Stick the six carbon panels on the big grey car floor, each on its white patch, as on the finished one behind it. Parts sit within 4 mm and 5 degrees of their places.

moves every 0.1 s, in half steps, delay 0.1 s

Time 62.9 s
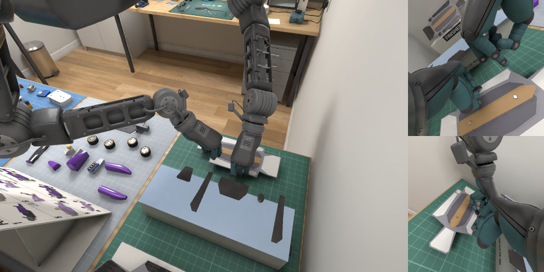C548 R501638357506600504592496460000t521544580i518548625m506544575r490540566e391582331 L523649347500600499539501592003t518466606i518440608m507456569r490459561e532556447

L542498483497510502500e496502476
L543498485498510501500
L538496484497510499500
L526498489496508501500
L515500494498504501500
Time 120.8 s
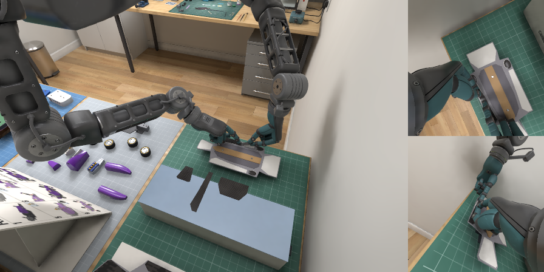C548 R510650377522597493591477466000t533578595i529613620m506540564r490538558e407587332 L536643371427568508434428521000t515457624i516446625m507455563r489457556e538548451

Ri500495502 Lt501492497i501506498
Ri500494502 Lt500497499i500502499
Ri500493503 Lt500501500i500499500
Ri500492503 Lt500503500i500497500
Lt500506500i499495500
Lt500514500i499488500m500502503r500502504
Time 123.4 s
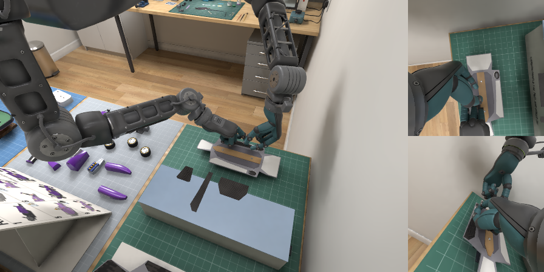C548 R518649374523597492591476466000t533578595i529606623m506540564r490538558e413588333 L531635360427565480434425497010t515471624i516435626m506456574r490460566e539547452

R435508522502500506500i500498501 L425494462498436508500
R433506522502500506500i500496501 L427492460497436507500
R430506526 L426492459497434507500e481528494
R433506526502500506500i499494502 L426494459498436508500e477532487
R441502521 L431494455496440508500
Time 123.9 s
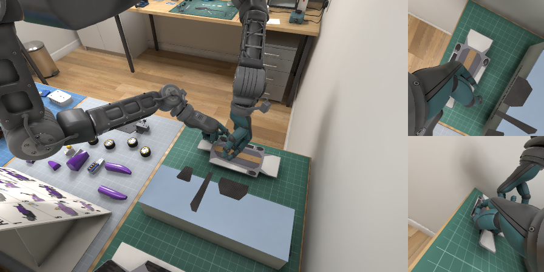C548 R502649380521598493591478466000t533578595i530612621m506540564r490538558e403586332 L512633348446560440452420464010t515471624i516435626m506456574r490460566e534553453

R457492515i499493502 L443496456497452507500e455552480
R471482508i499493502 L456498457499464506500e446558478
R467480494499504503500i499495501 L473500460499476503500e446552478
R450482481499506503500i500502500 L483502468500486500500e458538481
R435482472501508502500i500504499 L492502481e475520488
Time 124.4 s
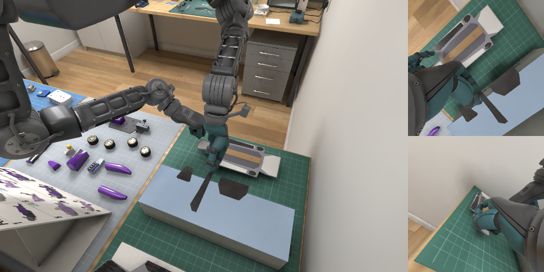C548 R491646381518598493591480464000t533578595i528605623m506540564r490538558e396584332 L501632336467557424471418451010t515471624i516435626m506456574r490460566e523566448

R431482467501510502500i501504499
R434484470501508502500i500502499
R444486475500506500500
R467492484498504501500
Ri500501500
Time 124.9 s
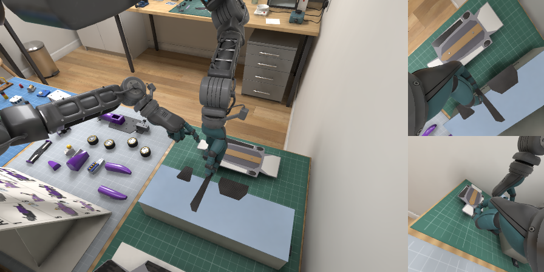C548 R474642374517598492589481458000t533578595i529609621m506540564r490538558e382577324 L500632334468557424471418451010t515471624i516435626m506456574r490460566e520569446

hold
hold
Lt500497501i500506500
hold
Lt500496500i500507500
Lt500494500i501507500
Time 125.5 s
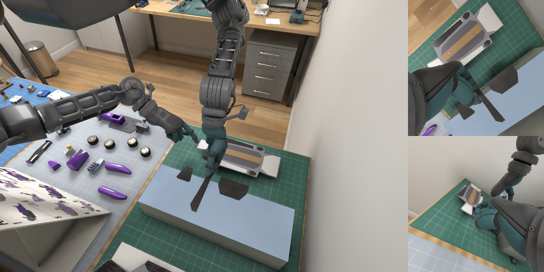C548 R474641373516598492589482458000t533578595i529610621m506540564r490538558e382577324 L500632335468557424471418451005t515469625i516440626m506456574r490460566e520569446

Lt500494500i501507500
Lt500495500i501507499
Lt500494499
hold
Lt500494498i501505498
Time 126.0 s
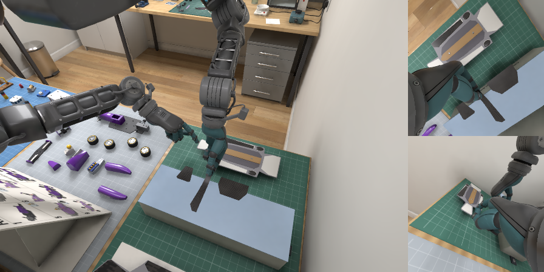C548 R474641373516598492589482458000t533578595i529610621m506540564r490538558e382577324 L500632335468557424471418451000t515463625i517448626m506456574r490460566e520569446

Lt501491497i502510497m501500497r500500497
Lt501488495i502513495
Lt501488496m500500497r500500497
Li502511496m500500497r500500497
Li502509496m500500497
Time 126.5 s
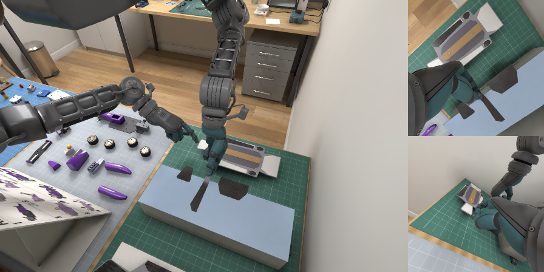C548 R474641373516598492589482458000t533578595i529610621m506540564r490538558e382577324 L500632334468557424471418451000t515462624i517450625m507456571r490460563e520569446

Lm500500497r500500497
Lm500500497r500499497
L501500502500500500500
Li501510496m500500497r500499497
hold
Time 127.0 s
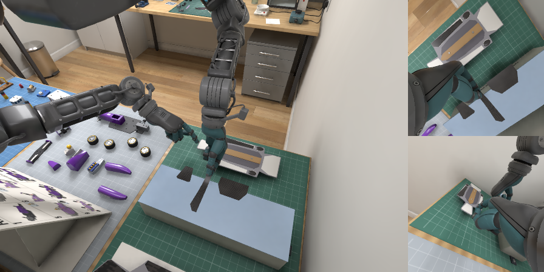C548 R474641373516598492589482458000t533578595i529610621m506540564r490538558e382577324 L500632334468556424471418451000t516461624i518450625m506456567r490459559e520569446

L500494500m500500497r500499498
L498484497e491506501
L497470492e483514500
L495460489e479516497
L495448489e484512494
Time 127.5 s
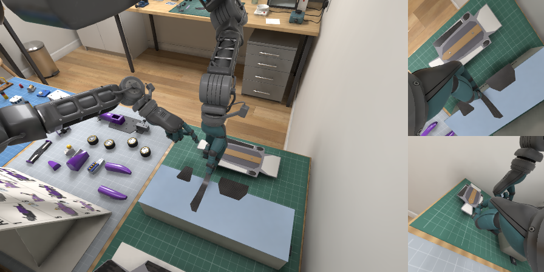C548 R474641373516598492589482458000t533578595i529610621m506540564r490538558e382577324 L500628334468556424471418451000t515461624i517450625m506456563r490458556e518570446

L495438493e494504495
L502434506e493508507
L511438519500504500500e485514517
L518450526501516502500e490508521
L527462525501530502500e514490517
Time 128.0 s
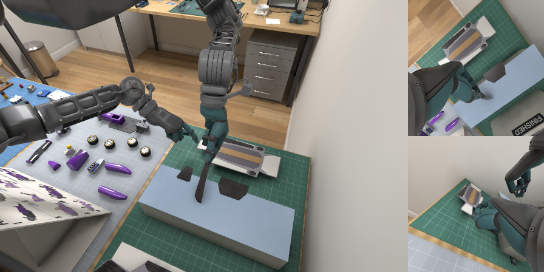C548 R474641373517598492589482458000t533578595i529610621m506540564r490538558e382577324 L500613334467557424471418451000t515461624i517450625m506456563r490458556e514573447

L534482521503546501500
L536498514503558501500
L536508510503564501500
L536510510503564501500
L534514511504564502500
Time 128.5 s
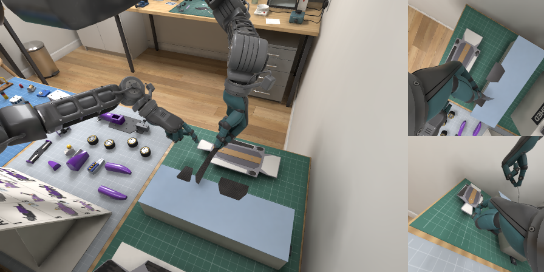C548 R474641373517598492589481458000t533578595i529610621m506540564r490538558e382577324 L507609340438557446453418466000t515461624i517450625m506456563r490458556e522567448

L533520509504564502500
L532526507503564501500e526464460
L532530507503564501500e524462454
L533532509503562501500
L529532507503562501500
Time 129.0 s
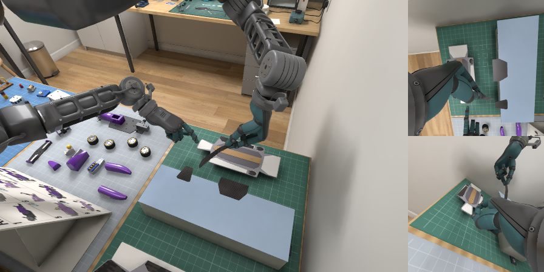C548 R474641374517598492589481458000t533578595i529610621m506540564r490538558e382577324 L515615344419557491443418496000t515461624i517450625m506456563r490458556e529559438

L526536506503556501500
L525542505502546499500
L523550501501528497500
R501500497 L518554495499514496500
R503502483500502500500 L515546494499504496500
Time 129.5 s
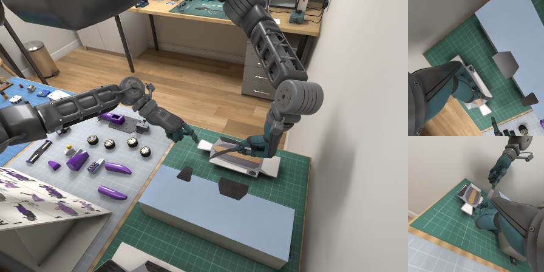C548 R474641373517598492589481458000t533578595i529610621m506540564r490538558e382577324 L523625347423557528446418520000t515461624i517450625m506456563r490458556e527555425

R507506471500504500500 L511532495498500494500
R510506464502506499500 L508516497
R508506466e506496477
R506502477499502498500 Lt503489496m500499499r500499499
hold
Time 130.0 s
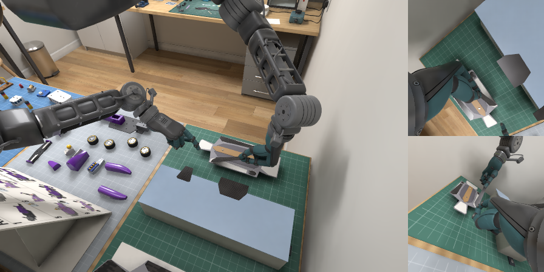C548 R476643366517598492587481455000t533578595i529610621m506540564r490538558e382576320 L525633346425560529444420521000t515461624i517450625m506456563r490458556e524555421

hold
hold
L496502501503498498500
L492506503505496497500
L496512501504498495500
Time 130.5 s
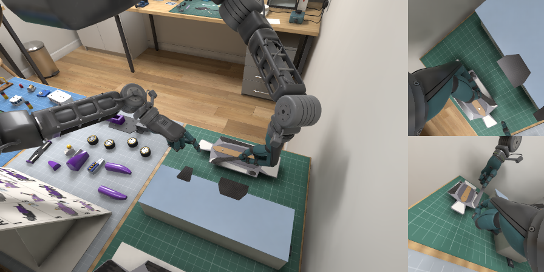C548 R476643365517598491587481455000t533578595i529610621m506540564r490538558e382576319 L525633346426560529443420520000t516461624i517450625m506455562r490457555e524555421

L502516499500500493500
L505520497496500491500
L506524498495500489500
L504524499496500491500
L503522498497500492500
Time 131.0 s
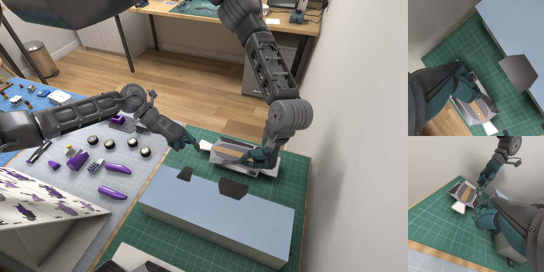C548 R476643365517598491587481455000t533578595i529610621m506540564r490538558e382576319 L526638346430565528438425520000t516461624i517450625m506455562r490457555e523557421

L502514499497500495500
hold
hold
hold
R519504492 L501500502500498500500
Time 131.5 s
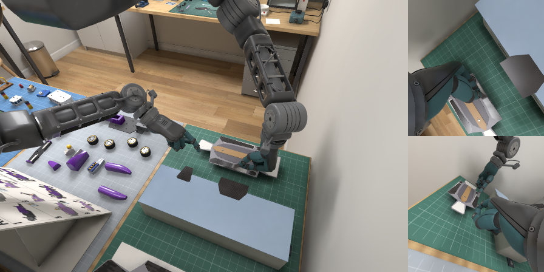C548 R476643365517598491587481455000t533578595i529610621m506540564r490538558e382576319 L526641346433569527435427522000t516461624i517450625m506455562r490457555e523558422

R539508483 L504500502
R556508476 L504500502500498500500
R561508475499500498500 L504500502
R562508477 L504502502500498500500
R561508475e541516496 L503504501
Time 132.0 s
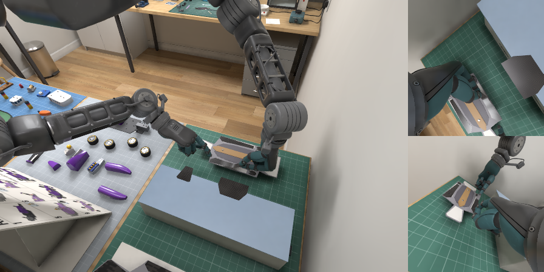C548 R488645361518598491587480455000t533578595i529610621m506540564r490538558e390580320 L527641346432569526434427521000t516461624i517450625m506455562r490457555e523558423

R556508476e540514495 L500506500501500497500
R549508479499500498500e533510499 L500508500
R531508489e523506501 L501508502
R517510493 L501506502499500498500
R509512496
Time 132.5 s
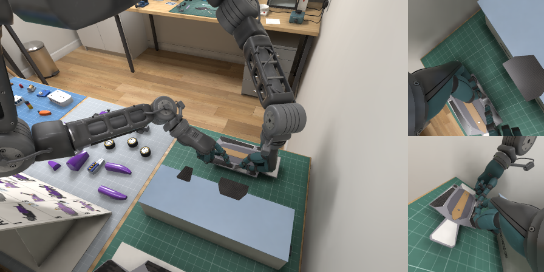C548 R500647356518598490587479455000t533578595i529610621m506540564r490538558e397582320 L527643346433569526434428520000t516461624i517450625m506455562r490457555e522558422

R506512498
R503510501
R497510502
R494510502
R496512501
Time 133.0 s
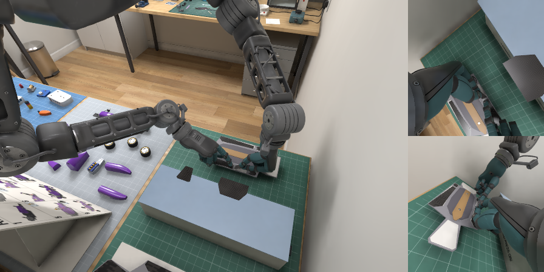C548 R501649355519598490587478455000t533578595i528612621m506540564r490538558e398583320 L527643346433570526433429521000t516461624i517450625m506455562r490457555e522558422

Ri501497501
Ri500495501
Ri500495502
Ri500494502
Ri501495502 Lt501492497i501507497
Ri500494502 Lt500497499i500503499
Lt500501500i500499500
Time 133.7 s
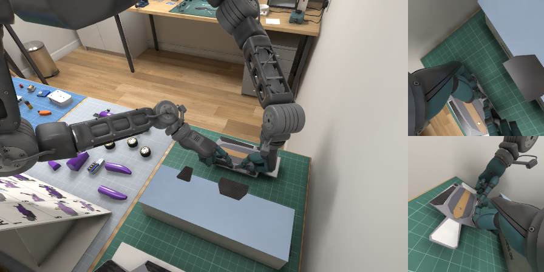C548 R501650355520597490586477455000t533578595i529613620m506540564r490538558e398583320 L527643346433570526433429521000t516461624i517450625m506455562r490457555e522558422

Ri500494503 Lt500503500i500497500
Lt500505500i499495500
Ri500493503 Lt500510500i498485500m500501505r500502504
Ri500491503 Lt500507500i498484500m500501504r500503506
Li498485499m500501508r500502508
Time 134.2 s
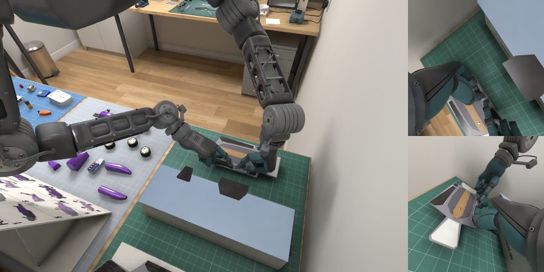C548 R501650355520597490586477455000t533578595i529613620m506540564r490538558e398583320 L526643346433570526433429521002t515466624i516444625m506455563r490457556e522558422

Ri500490504 Li499489499m500500505
R497508502 Li498489500r500500504
Ri499490504 Li498489502m500500502r500500503
L507498500m500500502
L507496500m500500502
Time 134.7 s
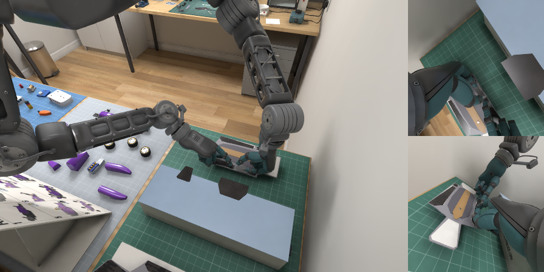C548 R501650355520597489586477455000t533578595i529612621m506540564r490538558e398583320 L526643346433570526433429521009t515471624i515437623m507456571r490460565e522558423

Ri500490503 L508494502i499492502m500500502
L510490500m500500502
Ri500490503 L511486498
Ri500490503 L513482494i499499501
Ri500489503 L522480490i500506500e509480484
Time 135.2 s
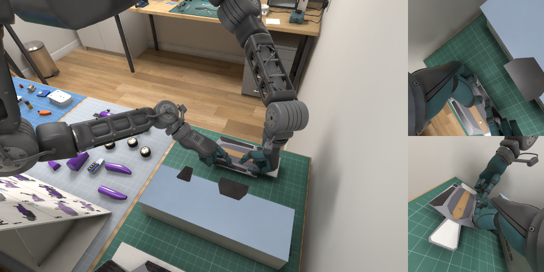C548 R501649355521597489586477455000t533578595i529611621m506540564r490538558e398583320 L529640346433570526433429521014t515471624i514427626m507456574r490459566e523557422

R497510499 L524480489501496502500i501508499e510476486
R516508491 L493482497497474502500i501507499e517496522
R534506482501500504500 L458490507495456503500
R543508478501502504500i499491503 L464498510495466503500i500502500
R536510478
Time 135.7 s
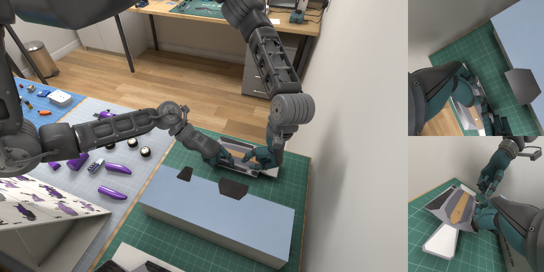C548 R505649354521597490586476455000t533578595i529604623m506540564r490538558e400583320 L528636344429569513431428510010t515471624i515435625m507456574r490459566e526556426

R508512490i499497501
R470510509i499497501 L500500500
R445510523502500506500i499498501e472492498
R437508529i499498501 L494500502500496500500
R435506530502498506500i500498501 L470498506497476502500
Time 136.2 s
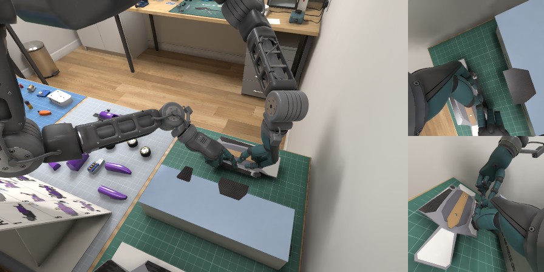C548 R505649354521597490586477454000t533578595i529607622m506540564r490538558e400583320 L526636344428569508431428507010t515471624i515436626m507456574r490459566e526557429

R432506532 L445496511495452506500
R434506531502500506500 L433496515495442506500
R442502525i499495502 L431494513493440505500
R458492517i499495502 L430494511492440506500e481532564
R472482512499500503500 L427496511492438506500
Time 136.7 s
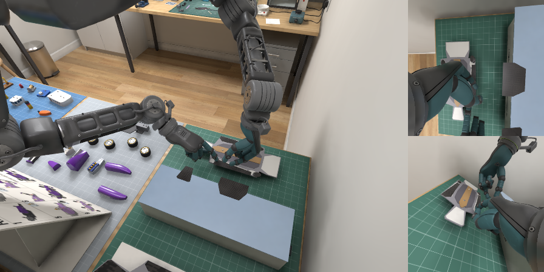C548 R489649361518598491587479454000t533578595i529611621m506540564r490538558e390580321 L513634345429566476436425484010t515471624i515436626m507456574r490459566e524564443

R471478522490498507500e490498510 L429494510492438506500
R461480539481498511500i500502499e492502527 L429494510493440507500
R450484554476496514500i500503498e490504546 L432496508493442507500
R443484558472496516500e488504554 L435496501493446505500
R441482560471496515500 L448496487495458503500e440538507
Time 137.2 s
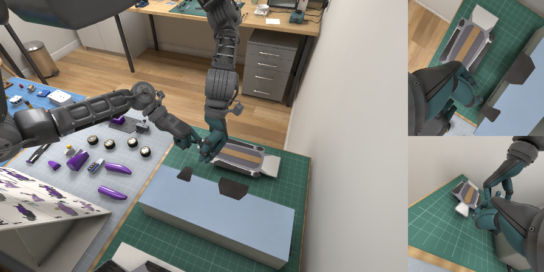C548 R479644368512597480589481458000t533578595i528608622m506540564r490538558e387580326 L495632346451560437457420458010t515471624i515436626m507456574r490459566e514574456

R443482558471496515500 L463498477495470503500e434536492
R447484553473496514500 L474500469497480502500e439532481
R454488546477496513500 L484502472498486501500e449524479
R475492527486498507500 L493502483e469514487
L499502496500498500500
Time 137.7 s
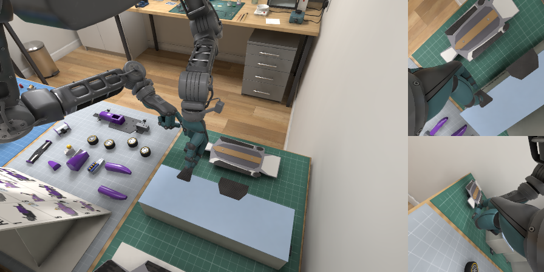C548 R464639382501590456593483466000t533578595i528609621m506540564r490538558e384580341 L486632340468556424471417451010t515471624i515436626m507456574r490459566e498582454

R500500500 L502500499
hold
hold
hold
L505500514e489504515
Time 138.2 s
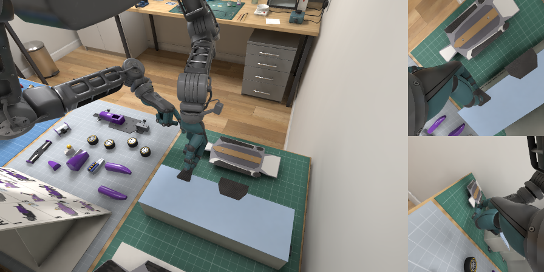C548 R463639383500589454593483467000t533578595i528609621m506540564r490538558e384580342 L486632339469556423472417451010t515471624i515436626m507456574r490459566e497583453

L512498528e479506529
L519498535502506499500e494500533
L527496532504514495500
L535494522507530488500
L538494510510544486500
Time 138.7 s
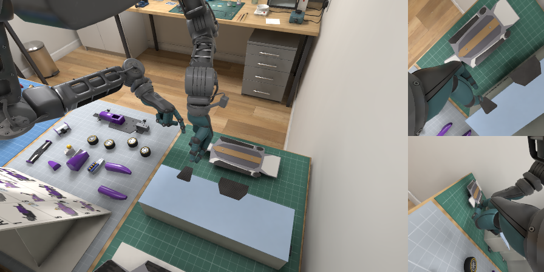C548 R463639383500589454593483467000t533578595i528609621m506540564r490538558e384580342 L490631347464558427466419452010t515471624i515436626m507456574r490459566e496583459

L543492499510552483500
L545492496512556482500
L543492495512558482500e560466464
L543492495512558482500e557464463
L543492495512558482500e550464463
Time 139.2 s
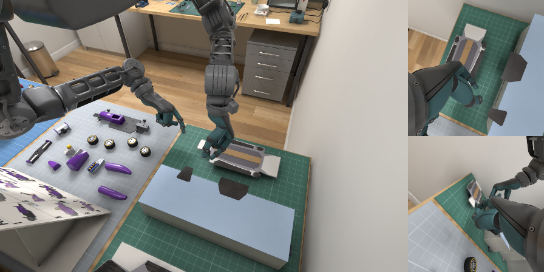C548 R463639383500589454593483467000t533578595i528609621m506540564r490538558e384580342 L501630348445572457433431470010t515471624i515436626m507456574r490459566e511576453

L540492495514558481500e543464463
L540492495512558479500e538464464
L540492495511558480500e535464466
L538492496510558483500
L537494494509558482500
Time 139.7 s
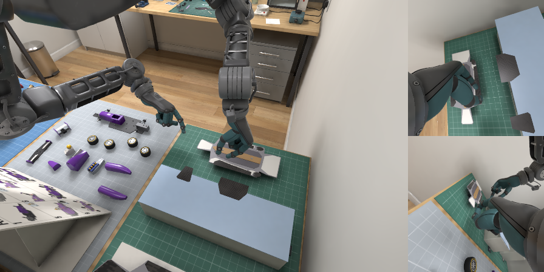C548 R463639383500589454593483467000t533578595i528609621m506540564r490538558e384580342 L512628348447584496416447506010t515471624i515436626m507456574r490459566e522566444

L533500492503558483500
L530506491495558486500
L530512491488558489500
L528514491483558490500e520482518
L526514489482558491500
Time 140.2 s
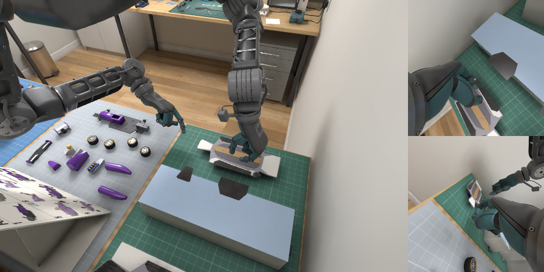C548 R463639383500589454593483467000t533578595i528609621m506540564r490538558e384580342 L521630347463591518425460552010t515471624i515436626m507456574r490459566e528560441

L526516489483558492500
L525516490483560492500
R502500496502500499500 L528516491482560491500
R510502486509502496500 L529514492480558492500
R521506471517504493500 L528516491481558494500e512482504
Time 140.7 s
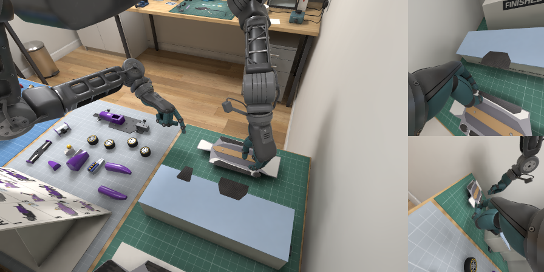C548 R463639383500590456593483466000t533578595i528609621m506540564r490538558e384580342 L529634344482597517462477590010t515471624i515436626m507456574r490459566e532556445

R530508455524504489500 L528516491483558492500e512482497
R535508449529504485500 L528514491482560491500e509488492
R536508446530504484500 L526516492482560491500
R535508449530504484500 L526514492483556492500
R532506454527504486500 L523512491484550494500
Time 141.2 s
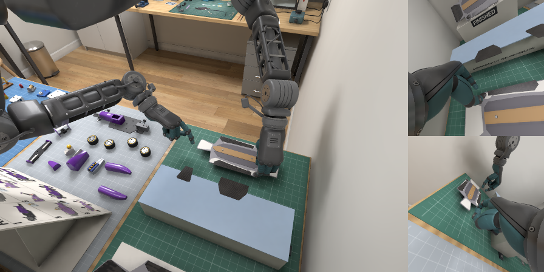C548 R472641371510597478589482459000t533578595i528609621m506540564r490538558e383578329 L537638341496600506513494599010t515471624i515436626m507456574r490459566e534553444

R524506461523504487500 L517512493487544495500
R514504478514502493500 L512508499492528496500
hold
L501500502
hold
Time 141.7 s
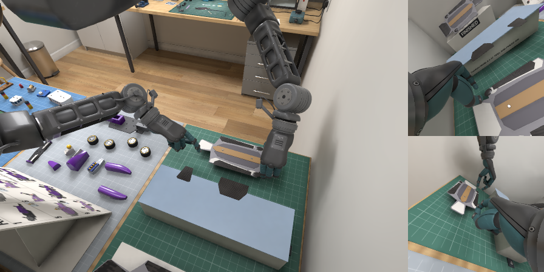C548 R477643365517598492587482454000t533578595i528609621m506540564r490538558e383576319 L541640340500600499538501593010t515471624i515436626m507456574r490459566e532555441

R500500500
Lt499504501i499495501
Lt499515502i499482502
Lt500530501i499468500
Lt501534499i500467497
Lt501526498i501477497
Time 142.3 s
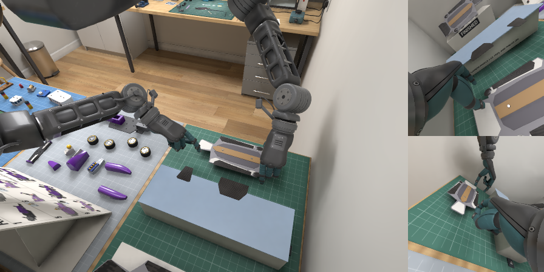C548 R477643365516598492587481454000t533578595i528609621m506540564r490538558e383576319 L541640340500600499538501593042t515491626i514412627m507456574r490459566e532555441

Lt500515497i501488497
Li501495499
hold
hold
Lt500501500
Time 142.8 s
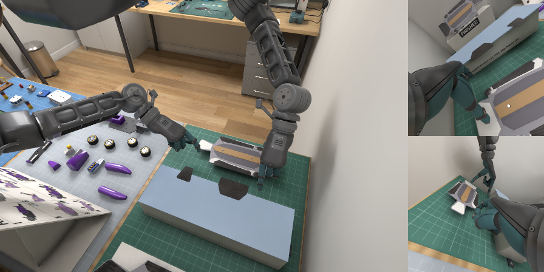C548 R477643365516598491587481454000t533578595i528609621m506540564r490538558e383576319 L541640340500600499538501593071t515512623i515394624m507456574r490459566e532555441

Lt500486501i500509502
L498500501t500484501i500512502
L497502502t500486501i500512501
L497502502502498499500i500511494
L497502502i500511489
L498502501t500501497i501513483
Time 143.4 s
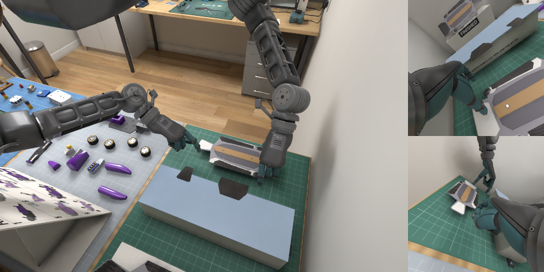C548 R477643365516598492587481454000t533578595i528609621m506540564r490538558e383576319 L540641340500600499537500593047t515495627i515410625m507456574r490459566e532555441

L497502502t500496494i501511487
L496502501500498500500t501490487i501510493
L496502501502498499500t501489483i501510498
L497502502t500490487i501512500
L497500502t500491493i500505500
